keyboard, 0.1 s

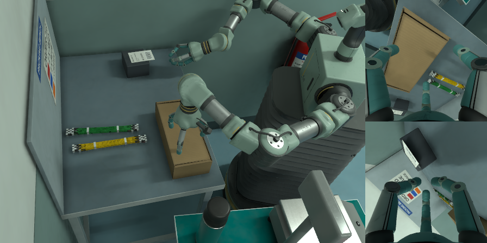R 43 971 1209, -90 42 -8, 29 46 -84, 24, tips 0 -20 147, 17 10 147, -18 10 146. L 90 901 699, 0 100 0, -27 0 -96, 117, tips 0 66 147, 57 -33 147, -57 -33 147. Base. Camera 1077, 7 76 65, 100 -9 0

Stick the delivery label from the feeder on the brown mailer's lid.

R> a9 f2 w11 x1
